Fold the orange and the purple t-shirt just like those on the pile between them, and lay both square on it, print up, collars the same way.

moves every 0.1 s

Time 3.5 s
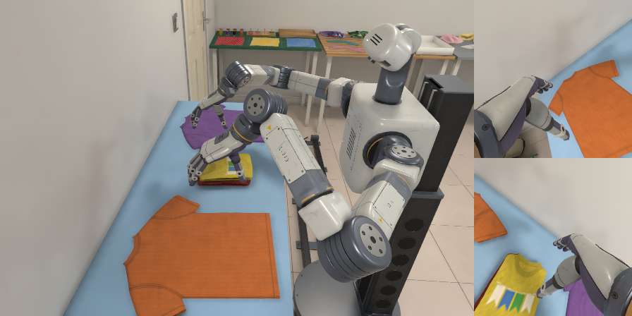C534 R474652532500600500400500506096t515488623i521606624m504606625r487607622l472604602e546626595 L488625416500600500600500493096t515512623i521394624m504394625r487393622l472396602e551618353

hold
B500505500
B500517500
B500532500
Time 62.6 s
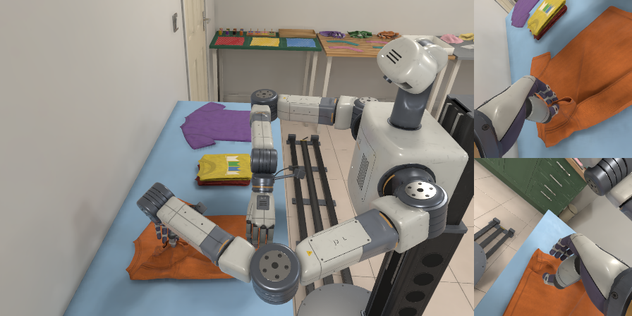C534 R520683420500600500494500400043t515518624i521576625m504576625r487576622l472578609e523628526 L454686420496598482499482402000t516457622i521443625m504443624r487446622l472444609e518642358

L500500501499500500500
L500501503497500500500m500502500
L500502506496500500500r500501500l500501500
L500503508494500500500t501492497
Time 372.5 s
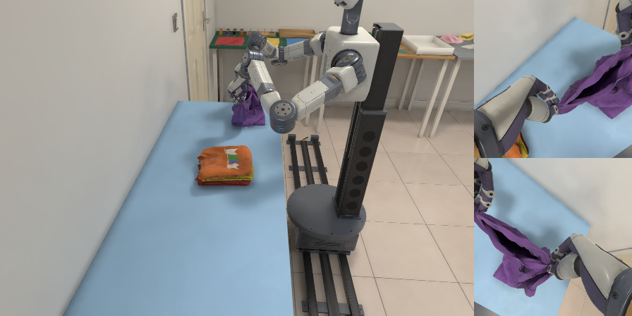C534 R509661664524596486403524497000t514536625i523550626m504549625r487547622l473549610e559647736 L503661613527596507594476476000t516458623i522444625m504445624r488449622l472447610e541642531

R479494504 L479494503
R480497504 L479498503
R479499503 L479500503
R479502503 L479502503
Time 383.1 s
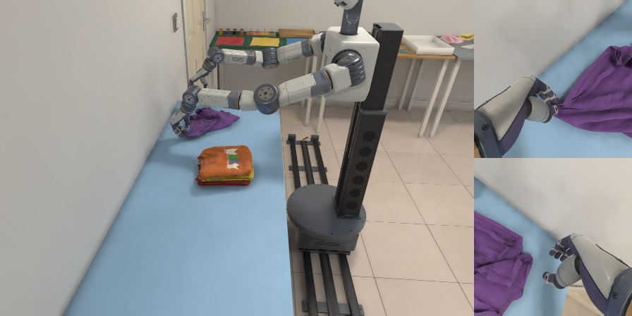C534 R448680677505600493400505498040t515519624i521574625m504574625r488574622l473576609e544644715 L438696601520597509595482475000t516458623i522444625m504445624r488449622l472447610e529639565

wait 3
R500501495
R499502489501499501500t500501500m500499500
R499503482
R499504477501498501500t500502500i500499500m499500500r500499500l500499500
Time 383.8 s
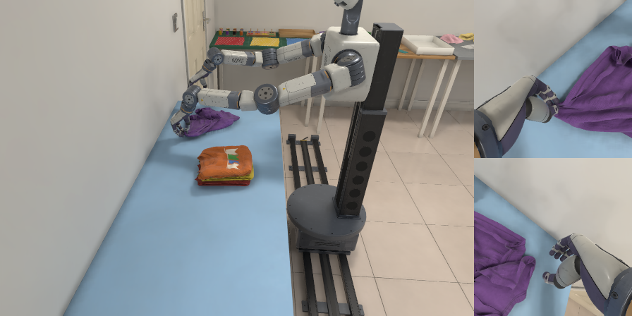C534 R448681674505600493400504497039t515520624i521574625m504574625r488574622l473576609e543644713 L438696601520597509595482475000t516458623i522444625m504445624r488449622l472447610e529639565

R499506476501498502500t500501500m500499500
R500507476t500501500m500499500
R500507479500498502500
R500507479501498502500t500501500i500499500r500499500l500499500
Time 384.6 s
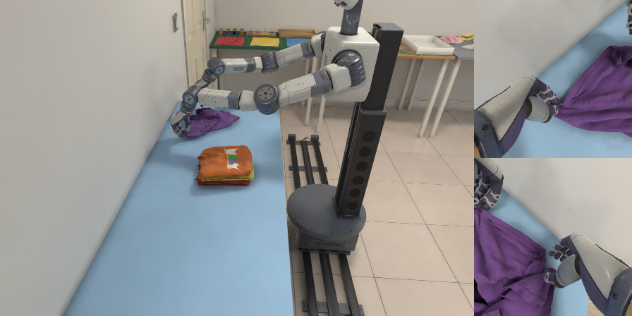C534 R447687656500600497400500492036t515522624i521572625m504572625r488573622l473575609e541647703 L438696601520597509595482475000t516458623i522444625m504445624r488449622l472447610e529639565

R500513486501498502500
R500515489
R500517492500499501500
R500517495
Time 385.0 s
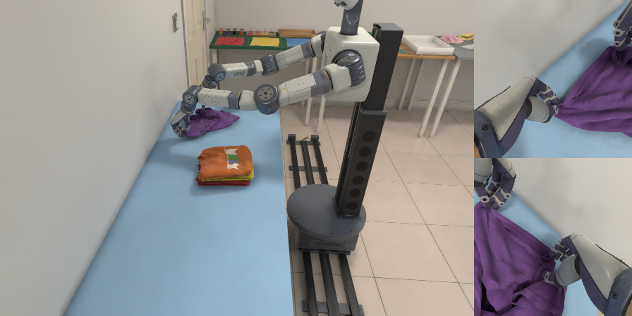C534 R447692650498600498401498490035t515522624i521572625m504572625r488573622l473575609e542649700 L438696601520597509595482475000t516458623i522444625m504445624r488449622l472447610e529639565

R500515498
R500511499
R500508500
R500505500
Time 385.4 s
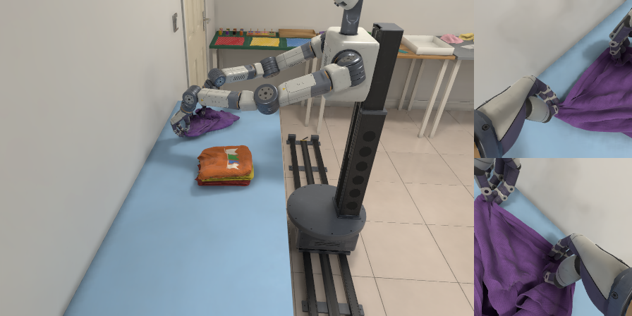C534 R447698649497600497401497489035t515522624i521572625m504572625r488573622l473575609e543651698 L438696601520597509595482475000t516458623i522444625m504445624r488449622l472447610e529639565

R500504500
R500503500
hold
hold
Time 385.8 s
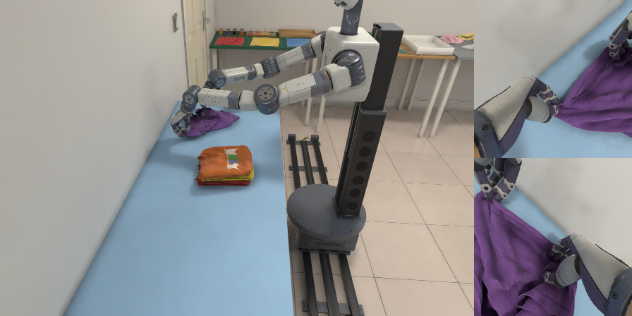C534 R447700649497600498401497489035t515522624i521572625m504572625r488573622l473575609e543652698 L438696601520597509595482475000t516458623i522444625m504445624r488449622l472447610e529639565

hold
Rr500496500l500496500
Rt500507499i500496500m500499500r500494500l500494500
R500501501t501513497i500493498m500497499
Rt501517496i500491498m500495499r500497500l500497500
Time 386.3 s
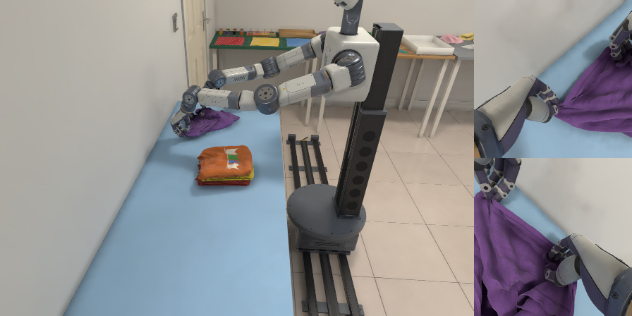C534 R447700650497600498401497489022t516531623i521567624m504570625r488567622l473569609e543652698 L438696601520597509595482475000t516458623i522444625m504445624r488449622l472447610e529639565

R500501502t501513497i500493499m500495499r500497500l500497500
Ri500495499m500496499
R499500501t500505499i500496499m500496499r500496500l500496500
Rt500504499i500496499m500496500
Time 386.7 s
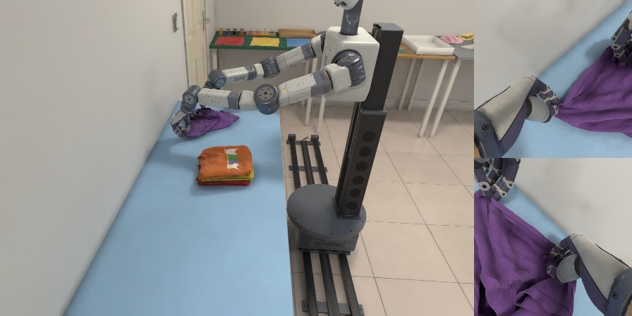C534 R447700650497600497401497489006t516541620i521560623m504564623r488563622l472565609e543652699 L438696601520597509595482475000t516458623i522444625m504445624r488449622l472447610e529639565

Ri500497500r500497500l500497500
Rt500503499i500497500m500497500r500497500l500497500
Rt500504499i500497500
Ri500497499m500498500r500498500l500498500
Rt500505499i500496499m500498500r500498500l500498500
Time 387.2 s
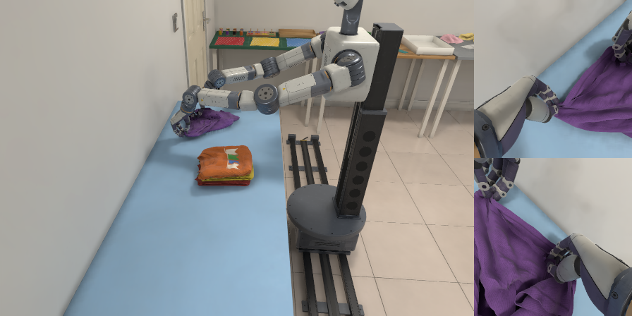C534 R447700650497600497401497489002t516542621i521558624m504560624r488559622l472561609e543652698 L438696601520597509595482475000t516458623i522444625m504445624r488449622l472447610e529639565

Rm500498500r500498500l500498500
Rm500498500r500498500
Rt500506498i500495499m500497500r500498500l500498500
R499499500
R499498500i499494499r500498500
R500496501t500507498i499494498m500497499l500499500
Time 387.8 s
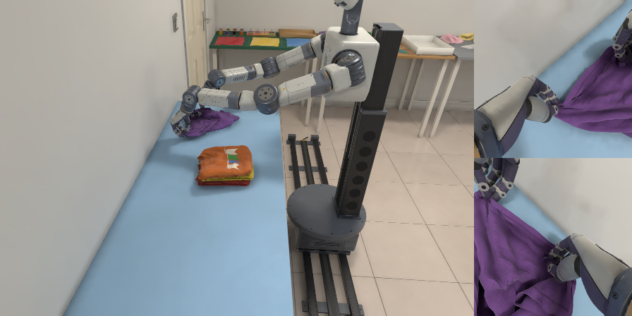C534 R446699650497600498401497489001t516542621i521558624m504559624r488557622l472559609e543652698 L438696601520597509595482475000t516458623i522444625m504445624r488449622l472447610e529639565

R501494502i499493498l500498500
R500493503t501508497r500499500
R500492504i500493498m500497499r500499500
R500491507499500499500t501509497
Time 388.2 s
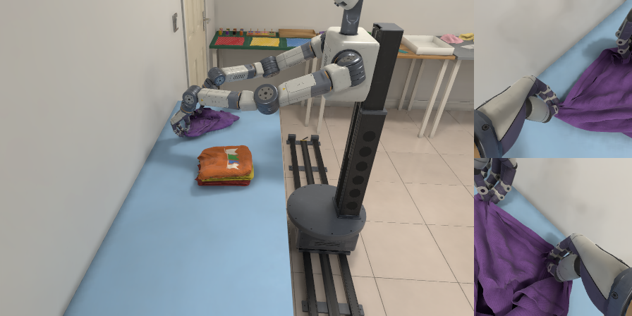C534 R447697651497600497401497489001t516542622i520558625m504558624r488555622l472557609e543651700 L438696601520597509595482475000t516458623i522444625m504445624r488449622l472447610e529639565

R499490510498500498500
R499491511497500497500m501497499r500499500l500499500
R499492509497500498500i500492498m501496499
R499494506497500498500
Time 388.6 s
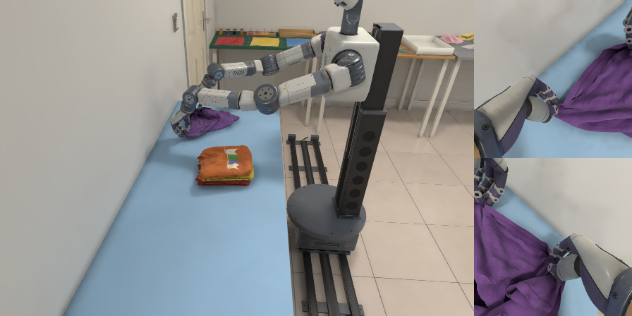C534 R446693655500600494401499489000t516542622i521558625m504558625r488554622l472556609e542649702 L438696601520597509595482475000t516458623i522444625m504445624r488449622l472447610e529639565

R500497503t500510496r500499500
Ri499492497l501499500
Rr500499500
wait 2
Ri500492497
hold
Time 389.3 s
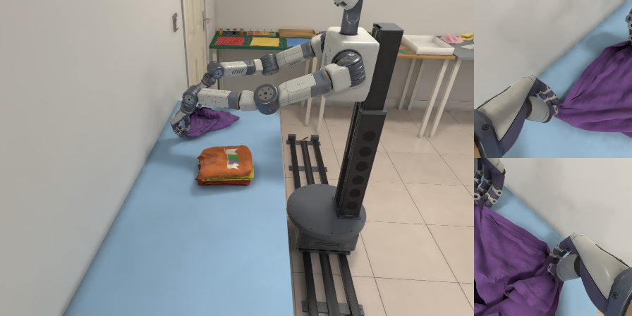C534 R446692656501600492401500489000t516542622i521557625m504557625r488553622l473555609e542649703 L438696601520597509595482475000t516458623i522444625m504445624r488449622l472447610e529639565

R500499501 L500498500500500501500
R500496502500500499500 L502494500500500502500
R500491503 L504488500499499503500e505502480
R500486504500500498500 L507482501499499505500e505502474
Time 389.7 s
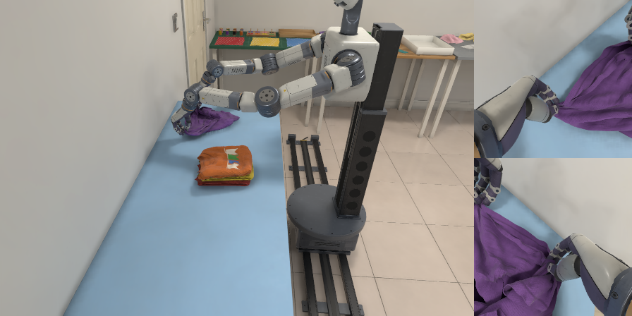C534 R446690657502600492401501489000t516542622i521557625m504557625r488553622l473555609e542648703 L439692601517598508596485476000t516458623i522444625m504445624r488449622l472447610e530640561

R501483506500501497500 L510477502499499506500e506502472
R501480507499501497500 L512474502499499506500
R502478507499501498500 L512472501499499506500
R503476507 L511472501500499505500
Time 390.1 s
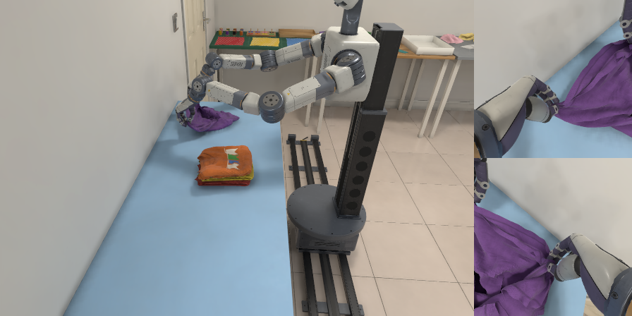C534 R447682659505599491401505491000t516542622i521557625m504557625r488553622l473555609e541645705 L443682602508599507597494478000t516458622i522444625m504445624r488449622l472447610e533640549

R504476506500501499500 L511473502500498504500
R506475506500501500500 L512472502500498504500
R508475505500501501500e501492514 L512472502500499504500
R510475506500501502500 L512472501501499504500
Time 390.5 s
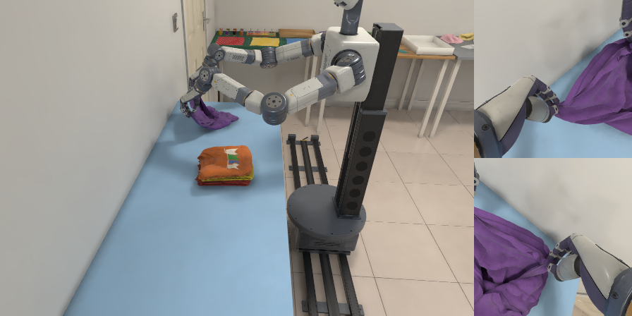C534 R450671662504600491400504492000t516542622i521557625m504557625r488553622l473555609e541642710 L448670603501600507598500480000t516458622i522444625m504445624r488449622l472447610e534639543

R512474505500501502500 L512473502501499503500
R513472505500501503500m500496498 L512473502500499502500e501489490
R514473504501501504500 L511474502500499502500
R514475504501501504500 L511477502500500502500
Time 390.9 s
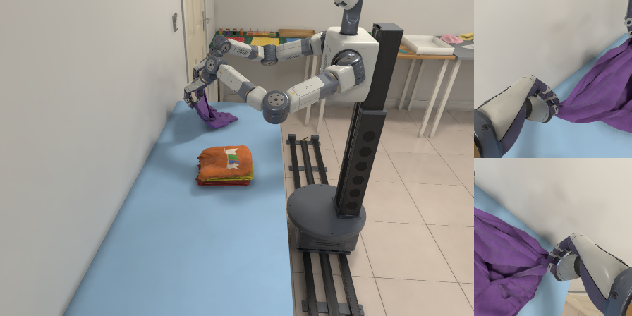C534 R455660663499600492400499494000t516542622i521557625m504557625r488553622l473555609e543640716 L453660603497600508598504481000t516457622i522444625m504445624r488449622l472447610e535636539

R513479503500501503500 L510481501500500501500
R511483502500500503500 L507485500
R507488501 L504490500500500500500
R503495500500500501500 L502495501
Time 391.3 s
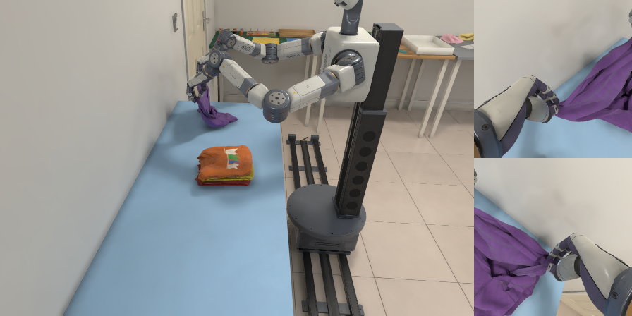C534 R459654664495600492400495494000t516542622i521557625m504557625r488553622l473555609e544639720 L455654603496600508598505481000t516457622i522444625m504445624r488449622l472447610e535634537

R501499500
hold
hold
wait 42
R502493501 L503494500500499501500
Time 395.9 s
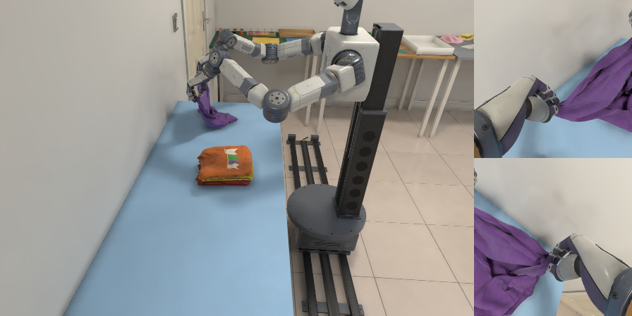C534 R459654664495600492400495494000t516542622i521557625m504557625r488553622l473555609e544639720 L455654604497600508598505481000t516457622i522444625m504445624r488449622l472447610e535634537

R506486502501501501500 L506487500
R510478503501501502500 L509478501500499502500
R513474503501501502500 L513472501500499503500
R515467504501501503500 L516467501499499503500
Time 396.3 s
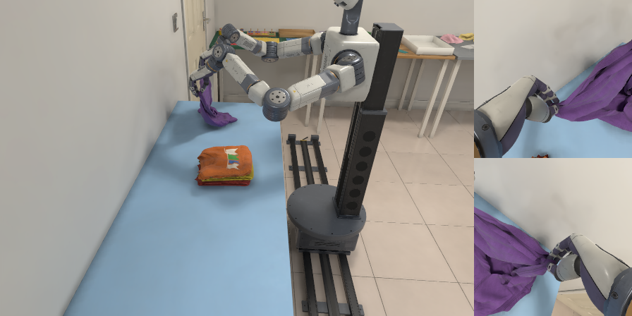C534 R463646665493600493400493495000t516542622i521557625m504557625r488553622l473555609e544637722 L459646604493599508598508483000t516457622i522444625m504445624r488449622l472447610e535631536

R517464504501501503500 L517465501499499502500
R519463504501501503500 L518463501499499502500
R519464504501501502500e499482507 L519463501499499503500
R519463503501501502500e499480507 L519463500499499503500
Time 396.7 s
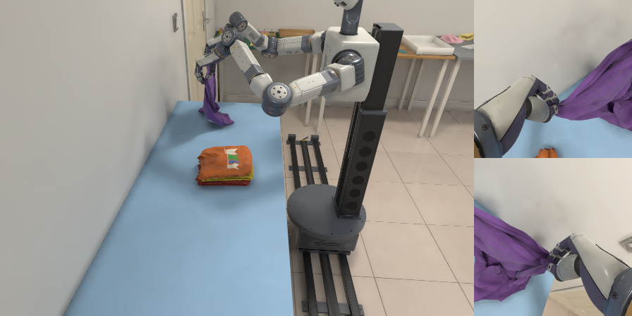C534 R470631667488599495401488497000t516542622i521557625m504557625r488553622l473555609e544631725 L466631604489599506598512484000t516457622i522444625m504445624r488449622l472447610e534626535

R519463503501501502500 L519463500500499502500
R520464502501501502500 L519464500500499502500e498478499
R520464502501501502500 L520464501499499502500
R520464502501501502500 L520464500499499502500
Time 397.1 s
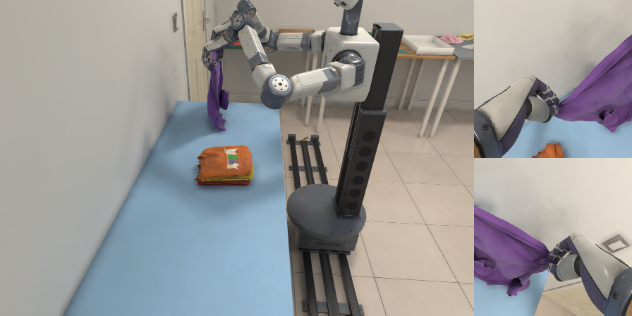C534 R478616668485599496401485498000t516542622i521557625m504557625r488553622l473555609e544623726 L474616604485599505598515486000t516457622i522444625m504445624r488449622l472447610e534617534

R521464502 L521464500499499501500
R522464502501501501500e501470506 L521464500499499501500e497488503
R522464501501501502500e506462512 L522464500499499502500e501472500
R522463502e509457514 L522464500e506462494
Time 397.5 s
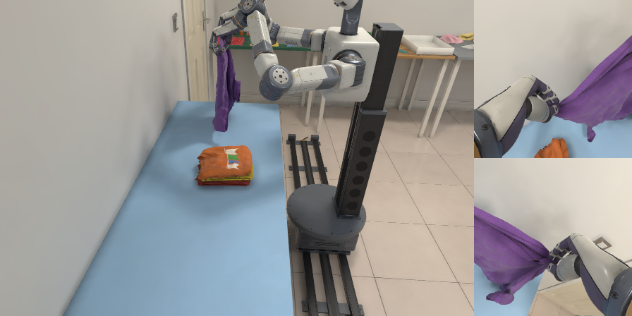C534 R485603669483599498401483499000t516542622i521557625m504557625r488553622l473555609e544612729 L481603604483599504598517486000t516457622i522444625m504445624r488449622l472447610e533609535

R523464502501501501500e511458512 L523463499499499502500e510456491
R524464501501501501500e513458510 L524464500e512458492
R523466500501501501500e515459509 L523466499500499501500e514459492
R520470500500501501500e514465507 L520470499500499501500e514464494
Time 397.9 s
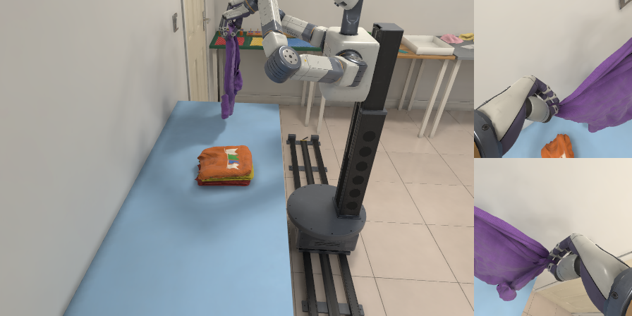C534 R496587669480598500402480500000t516542622i521557625m504557625r488553622l473555609e549594733 L492587604481598503597520488000t516457622i522444625m504445624r488449622l472447610e538591532

R517474500500501501500e513471505 L517475499e513470496
R513481500e511478503 L512481500e511478497
R509486501e508484502 L508486500500500500500e508485499
R504493501e504492501 L504493500e504492499
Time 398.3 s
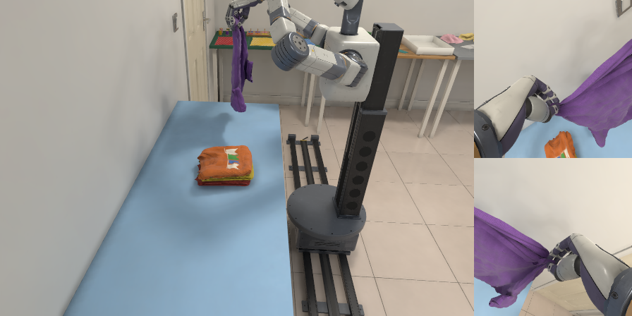C534 R502579669479598500402479501000t516542622i521557625m504557625r488553622l473555609e554584734 L497579604480598502597520488000t516457622i522444625m504445624r488449622l472447610e542581530

L501498500
Rm500497499
hold
hold
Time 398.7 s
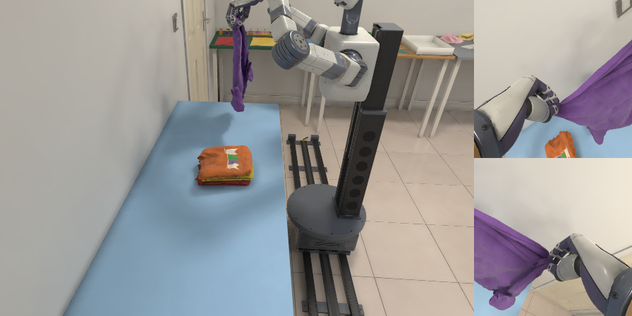C534 R502578669480598500402480501000t516542622i521557625m504556624r488553622l473555609e554584735 L498578603480598502597520488000t516457622i522444625m504445624r488449622l472447610e543581530

hold
hold
hold
hold
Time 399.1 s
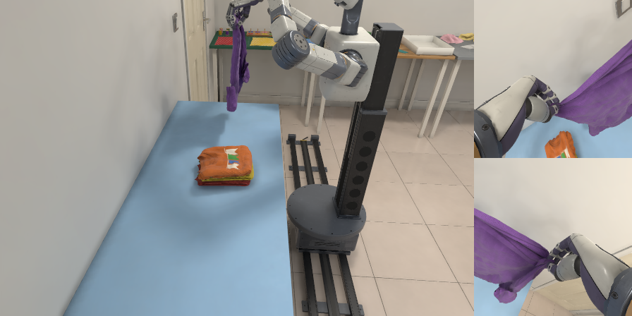C534 R502578669480598500402480501000t516542622i521557625m504556624r488553622l473555609e554584735 L498578603480598502597520488000t516457622i522444625m504445624r488449622l472447610e543581530

hold
hold
hold
hold
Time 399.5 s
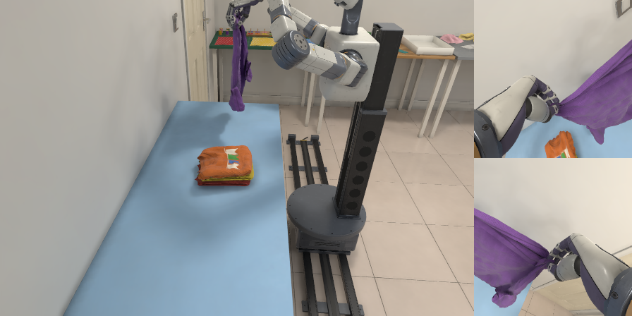C534 R502578669480598500402480501000t516542622i521557625m504556624r488553622l473555609e554584735 L498578603480598502597520488000t516457622i522444625m504445624r488449622l472447610e543581530

hold
hold
hold
hold
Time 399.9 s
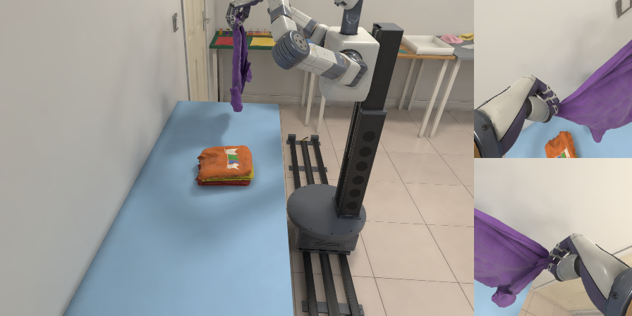C534 R502578669480598500402480501000t516542622i521557625m504556624r488553622l473555609e554584735 L498578603480598502597520488000t516457622i522444625m504445624r488449622l472447610e543581530

hold
hold
hold
hold
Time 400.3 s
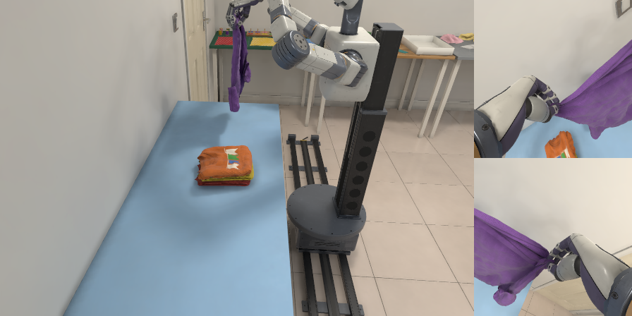C534 R502578669480598500402480501000t516542622i521557625m504556624r488553622l473555609e554584735 L498578603480598502597520488000t516457622i522444625m504445624r488449622l472447610e543581530

hold
hold
hold
hold
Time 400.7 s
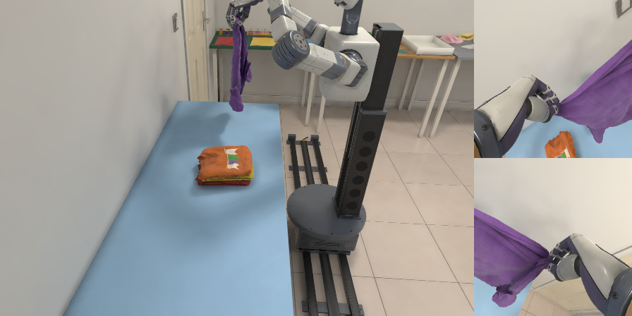C534 R502578669480598500402480501000t516542622i521557625m504556624r488553622l473555609e554584735 L498578603480598502597520488000t516457622i522444625m504445624r488449622l472447610e543581530

hold
hold
hold
hold
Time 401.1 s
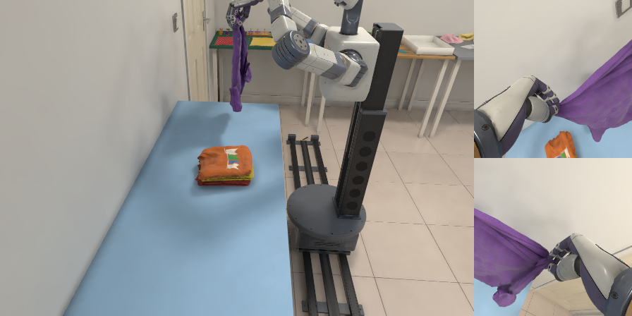C534 R502578669480598500402480501000t516542622i521557625m504556624r488553622l473555609e554584735 L498578603480598502597520488000t516457622i522444625m504445624r488449622l472447610e543581530

hold
hold
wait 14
R501500500 L501500500
R504500499 L504500500
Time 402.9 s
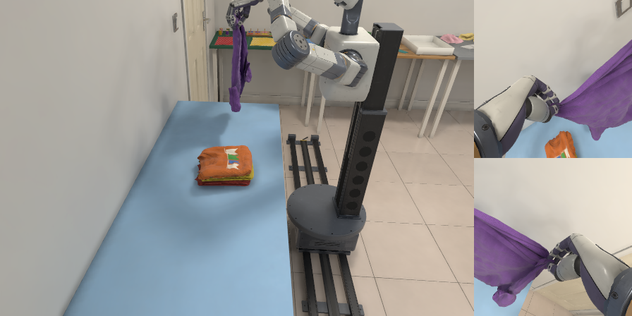C534 R502578669480598500402480501000t516542622i521557625m504556624r488553622l473555609e554584735 L498578604480598502597520488000t516457622i522444625m504445624r488449622l472447610e543581530

R508501499500500499500e506494504 L508500499500500499500e506494496
R513501499499500498500e511490507 L513501498499500498500e510489493
R518501500499500497500e514488509 L518501498499500498500e513487491
R523502500499500497500e515488509 L523502498500500497500e514487491
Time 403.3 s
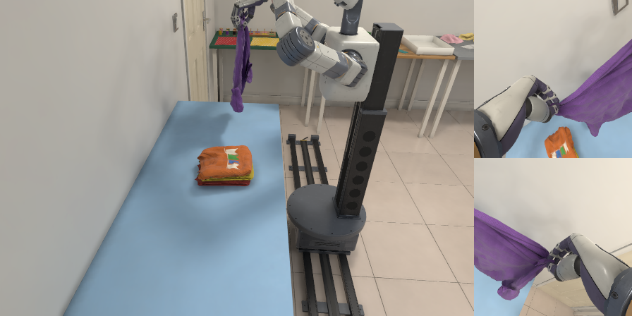C534 R508578669483598499402483501000t516542622i521557625m504556624r488553622l473555609e558580737 L504578603482598502598518488000t516457622i522444625m504445624r488449622l472447610e546577528

R526503499498500496500e517488510 L527503498500500495500e512490492
R530505498498500495500e520486511 L530505497499500494500e514488491
R534505498498500494500e522485512 L533506497499500494500e520484489
R536506498497499493500e519489510 L535506497500500494500e521484489
